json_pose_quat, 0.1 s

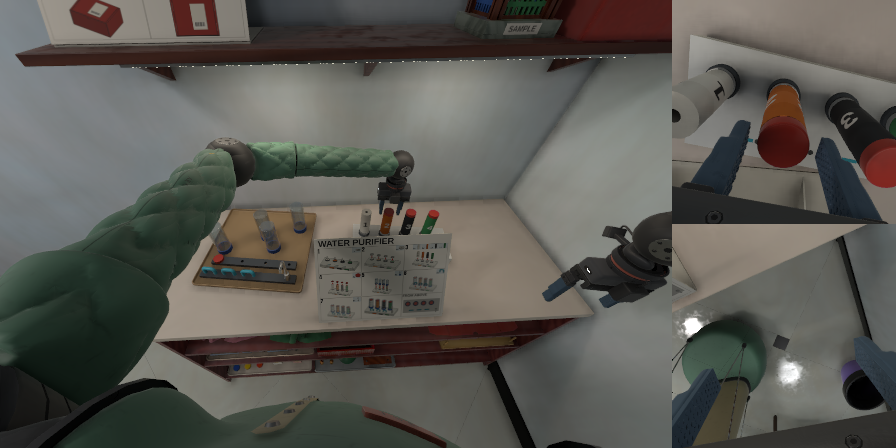R 439 -500 315, 0 0 -100, 0 -100 0, 110. L 816 -121 176, 0 0 -100, 5 -100 0, 55. Base. Head 7 47. Camera 142 2 818, 67 8 -74, 12 -99 -1
{"right": {"position": [0.439, -0.500, 0.315], "rotation": [0.001, -1.000, 0.000, 0.001], "gripper": 0.110}, "left": {"position": [0.816, -0.121, 0.176], "rotation": [0.001, -1.000, -0.023, 0.001], "gripper": 0.055}, "base": [0.000, 0.000, 0.000], "head": [0.119, 0.821]}

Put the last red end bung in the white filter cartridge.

{"right": {"position": [0.438, -0.500, 0.316], "rotation": [0.000, -1.000, 0.000, 0.001]}, "left": {"position": [0.816, -0.121, 0.177], "rotation": [0.001, -1.000, -0.023, 0.000]}}
